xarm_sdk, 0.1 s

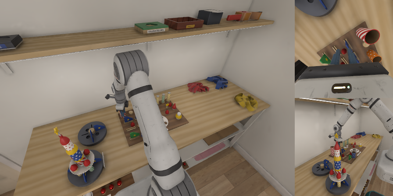R 612 23 917, 0 0 -100, 88 -48 -1, 25. Camera 0 114 1586, 68 -31 -66, -42 -91 0
arm.set_servo_cartesian([611.9, 22.8, 917.5, -179.7, -0.1, 61.3])
arm.set_gripper_position(190)

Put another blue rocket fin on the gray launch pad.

arm.set_servo_cartesian([614.1, -13.3, 918.2, -179.7, -0.1, 70.8])
